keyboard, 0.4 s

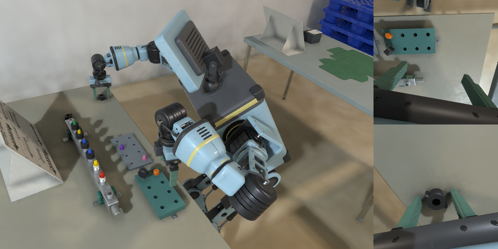R -397 975 1500, 1 100 0, -95 1 -30, 58. L -3 737 729, 0 100 0, 29 -1 -96, 110. Base. Camera 994, 5 60 80, 100 -8 0

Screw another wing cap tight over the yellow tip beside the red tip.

R> x32
